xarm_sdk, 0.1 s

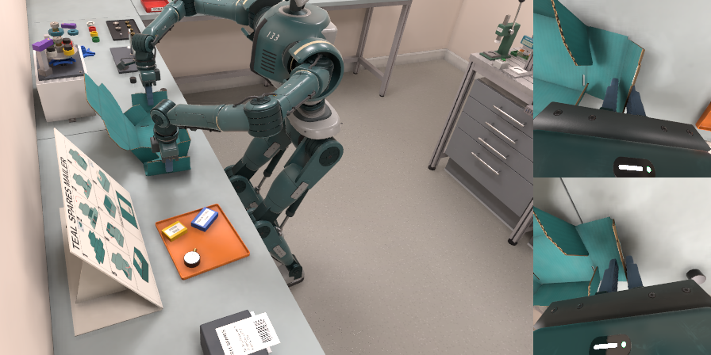R 476 -199 51, 0 18 -98, -1 -98 -18, 16. L 484 191 50, -1 -16 -99, 2 99 -16, 15. Base. Camera 641 1271 915, -32 -70 -64, -93 35 8
right.set_servo_cartesian([476.2, -198.7, 50.9, -169.9, 0.0, -0.8])
right.set_gripper_position(120)
left.set_servo_cartesian([484.5, 190.7, 50.5, -170.7, -0.6, 178.6])
left.set_gripper_position(116)
base.move(0.0, 0.0, 0.0)

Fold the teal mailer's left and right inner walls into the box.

right.set_servo_cartesian([476.2, -198.7, 48.9, -169.9, -0.1, -0.8])
right.set_gripper_position(119)
left.set_servo_cartesian([483.7, 190.1, 48.5, -170.7, -0.6, 178.6])
left.set_gripper_position(115)
